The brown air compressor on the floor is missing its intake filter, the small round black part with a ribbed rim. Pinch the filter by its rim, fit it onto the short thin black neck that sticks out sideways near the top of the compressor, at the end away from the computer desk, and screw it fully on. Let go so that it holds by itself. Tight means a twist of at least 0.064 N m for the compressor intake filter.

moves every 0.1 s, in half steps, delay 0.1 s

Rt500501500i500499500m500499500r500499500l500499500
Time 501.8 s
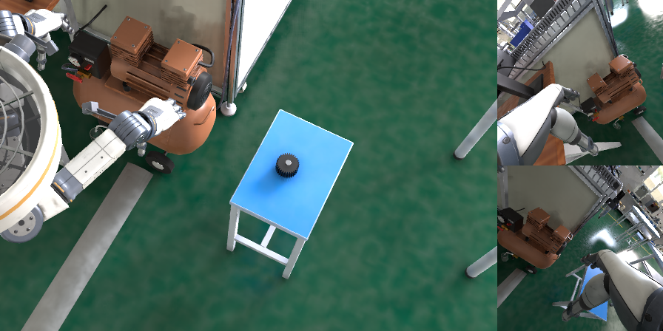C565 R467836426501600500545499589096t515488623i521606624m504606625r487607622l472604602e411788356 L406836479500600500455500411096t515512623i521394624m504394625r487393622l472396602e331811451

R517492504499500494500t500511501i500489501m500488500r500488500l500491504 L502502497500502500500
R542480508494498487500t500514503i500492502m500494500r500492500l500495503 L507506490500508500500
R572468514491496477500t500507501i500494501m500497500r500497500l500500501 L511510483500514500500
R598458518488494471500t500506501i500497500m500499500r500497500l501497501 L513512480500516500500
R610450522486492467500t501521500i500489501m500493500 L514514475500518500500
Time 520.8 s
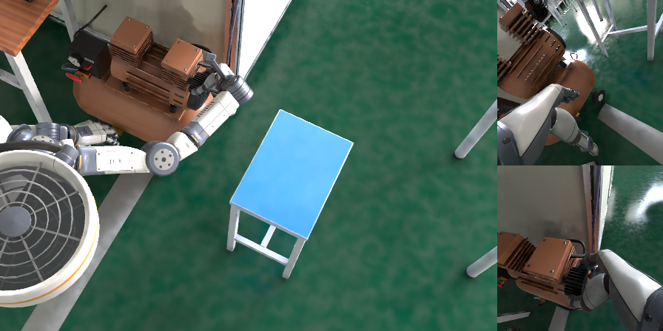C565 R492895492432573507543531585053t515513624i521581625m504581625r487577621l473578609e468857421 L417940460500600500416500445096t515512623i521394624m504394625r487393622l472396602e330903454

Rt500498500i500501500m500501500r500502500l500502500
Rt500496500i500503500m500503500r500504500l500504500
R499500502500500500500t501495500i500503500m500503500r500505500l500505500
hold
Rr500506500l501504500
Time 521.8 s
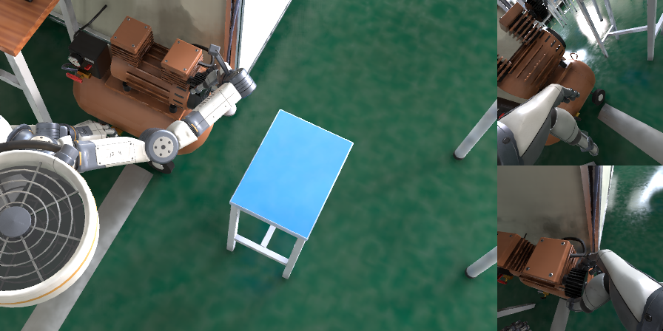C565 R492895493433574508543530585067t515506625i521588625m504588626r487589621l472589609e469859417 L417939460500600500416500445096t515512623i521394624m504394625r487393622l472396602e330903454

R497500491556500472500l500501500e496534392
R494498491563498469500e486532400
R494500491567498470500e471544419
R492504490571498468500e452570445
R495508490572500466500
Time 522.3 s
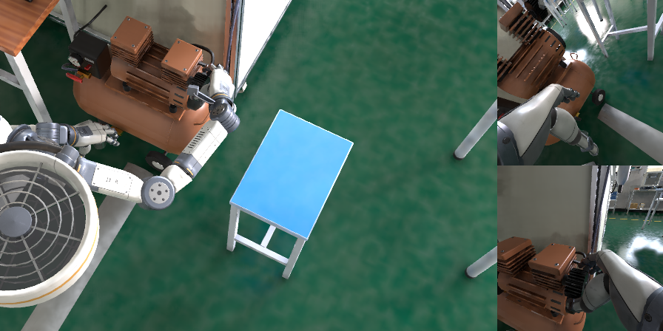C565 R491895492454574549542469585068t515505624i521589625m504588626r487589621l473591609e462871394 L417939460500600500416500445096t515512623i521394624m504394625r487393622l472396602e330903454

R496512488576500464500
R496516488583500461500t500501500i500498500m500499500r500498500l500499500
R495518492579500463500t500503500r500497500l500498500
R494514498566498469500t500509500i500495500m500497499r500493500l500497500
R491508503545498479500t500510500i500494500m500495500l500494500
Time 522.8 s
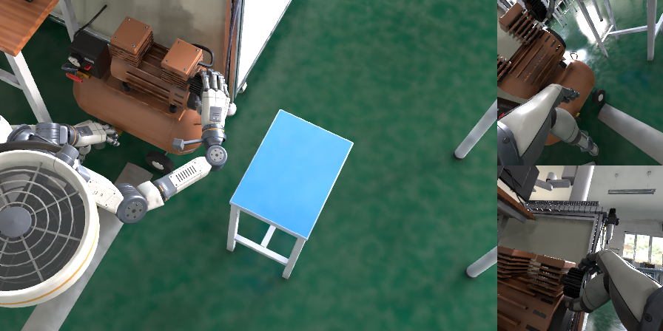C565 R492896490474541588522414546066t515506624i521587625m504587626r487587621l473589609e447889403 L417939460500600500416500445096t515512623i521394624m504394625r487393622l472396602e330903454

R492504505523498491500t500504500i500494500m500495500r500495500l500494500
R495500504t500498500i500499500m500495500r500495500l500495500
Rm500495500l500497500
Rt501501500i500499500m500501500r500497500l500497500
Rt501510499i500495500m501500500
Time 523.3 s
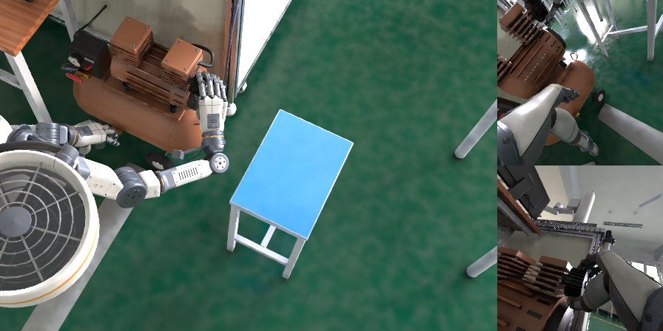C565 R491896490477524594513405528057t515510625i521583625m504581625r487578621l473580609e447889412 L417939460500600500416500445096t515512623i521394624m504394625r487393622l472396602e330903454

Rt501517498i500492499m500498499
Rt501518498i499491499m500495499
R499498502491500503500t501516498
R501496503476500511500t501518498i500489499m500494499r500498500l500498500
R502494504462500518500
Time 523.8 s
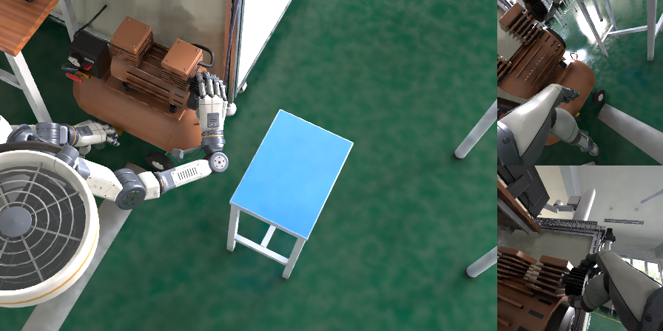C565 R491896491476529593515407533053t515513624i521582625m504582625r487577621l473579609e446890411 L417939460500600500416500445096t515512623i521394624m504394625r487393622l472396602e330903454

R502492504451500523500
R504492505446502527500
R504492505444502528500
R505492508444500528500
R505494508444500528500e565420480
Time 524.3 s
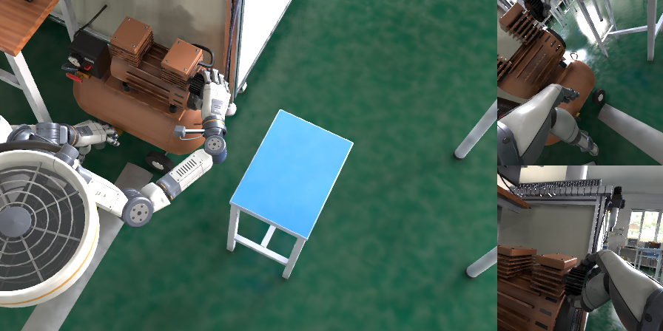C565 R491895491465561571534438570053t515513624i522581625m504581625r487576622l473577609e452884396 L417939460500600500416500445096t515512623i521394624m504394625r487393622l472396602e330903454

R505494508444502528500
R505496508443502529500
R506498509443502529500
R506498509444502528500
R505498508451502523500
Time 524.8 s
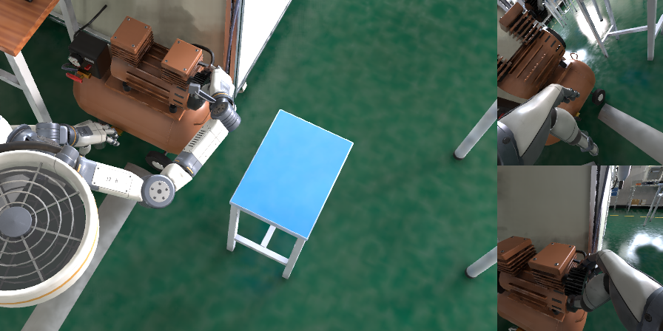C565 R491895492446577534544492589053t515513624i522581625m504581625r487576622l473577609e466865399 L417939460500600500416500445096t515512623i521394624m504394625r487393622l472396602e330903454

R504500505462502518500
R503500502475502512500
R502498501487500506500
hold
R501500498499500502500
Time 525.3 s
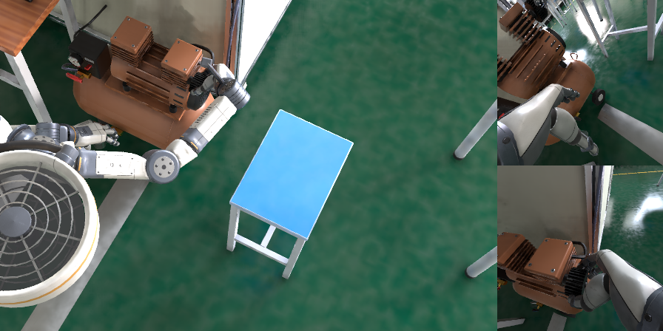C565 R491895492436576514544520587053t514513624i522581625m504582625r487576622l473577609e469860413 L417939460500600500416500445096t515512623i521394624m504394625r487393622l472396602e330903454

hold
R500498500500500500500
hold
hold
R502500501495500504500
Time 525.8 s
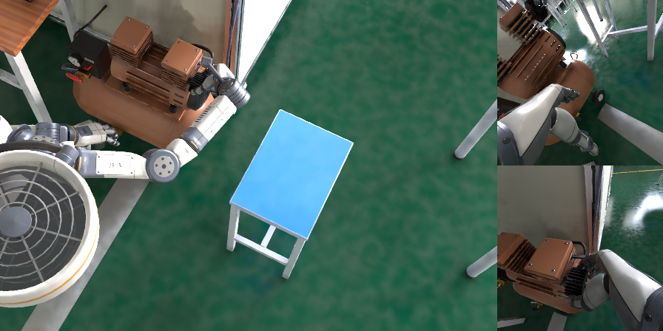C565 R491895492436576514544521587053t514513624i522581625m504582625r487576621l473577609e469859413 L417939460500600500416500445096t515512623i521394624m504394625r487393622l472396602e330903454

R503500502485500509500t502516497
R502500501483500508500t501508499i499495500m500497500
Rt501500500i500501500m500501500
Rt501498500i500503500m500503500r500503500l500503500
Rt501496500i500505500m500504500r500505500l500505500
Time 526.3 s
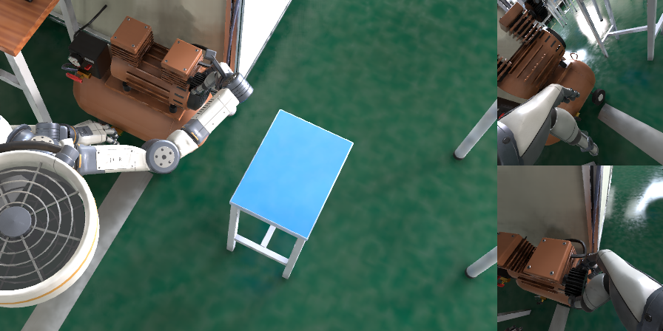C565 R492895493433574508544530585056t514512624i522583625m505583625r487576621l473577609e469857419 L417939460500600500416500445096t515512623i521394624m504394625r487393622l472396602e330903454

Rt501492500i499507500m500506500r500512500l500512500
Rt501494500i499504500l501508500
Rt501497500i499501500m499501500l501503500
Rt500499500i499500500m499500500r500503500l500503499
R504494501503498499500t500494500i500506500m500505500r500507500l499508497
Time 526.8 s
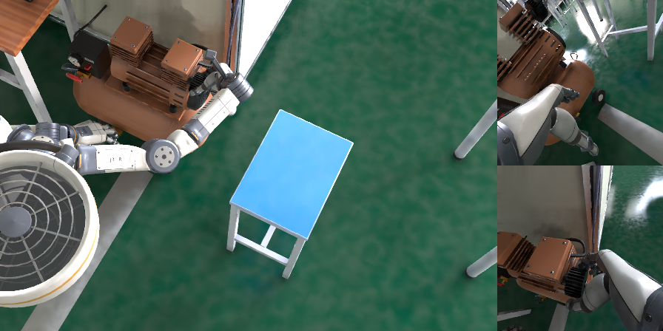C565 R492895492433574508543531585069t515505624i521589625m504589625r487588622l473589609e469857419 L417939460500600500416500445096t515512623i521394624m504394625r487393622l472396602e330903454

R509486497509498497500l499506498
R517472489518500490500i500504500l500503499
R526462479526502486500l500501500
R532456469531500485500
R532458459533500486500
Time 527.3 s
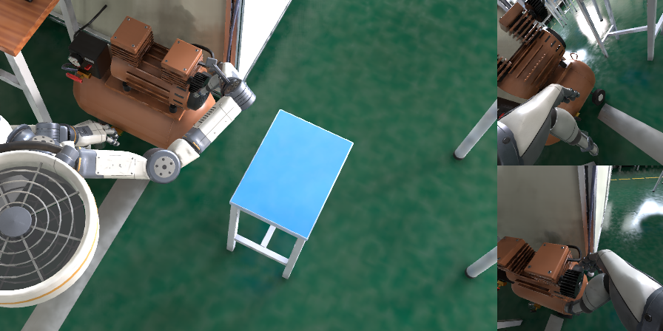C565 R496889490439577519545514588080t515499624i521594625m504594625r487595622l472596607e470857413 L417939460500600500416500445096t515512623i521394624m504394625r487393622l472396602e330903454

R528464456529500488500
R521472461524500489500
R514482471517500492500
R506492483
R502496494503500499500
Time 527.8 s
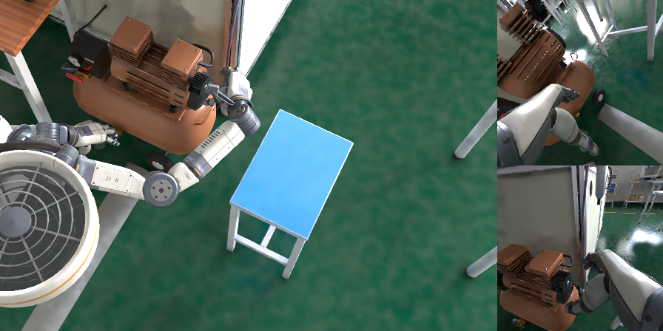C565 R502881481447577536545490589080t515499624i521594625m504594625r487595622l472596607e470857398 L417939460500600500416500445096t515512623i521394624m504394625r487393622l472396602e330903454

R501498498
hold
hold
hold
hold
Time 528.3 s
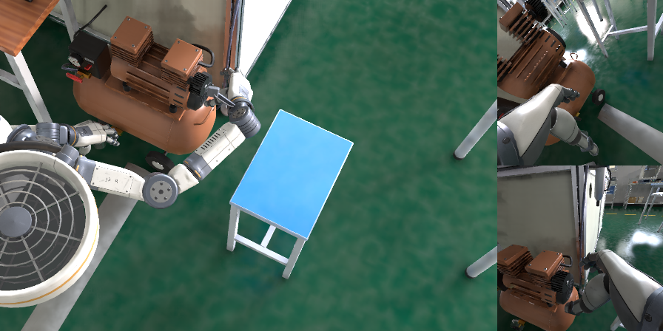C565 R502881480447577536545489589080t515499624i521594625m504594625r487595622l472596607e470857397 L417939460500600500416500445096t515512623i521394624m504394625r487393622l472396602e330903454

hold
hold
hold
hold
hold
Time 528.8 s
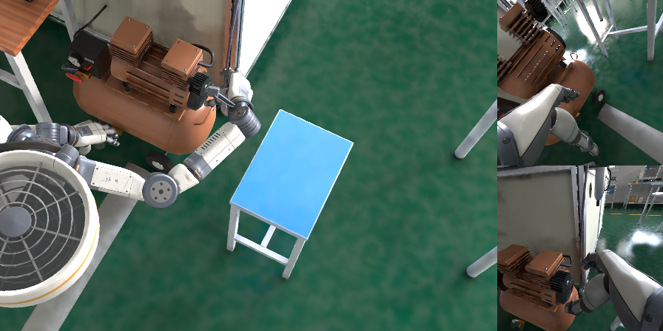C565 R502881480447577536545489589080t515499624i521594625m504594625r487595622l472596607e470857397 L417939460500600500416500445096t515512623i521394624m504394625r487393622l472396602e330903454

done
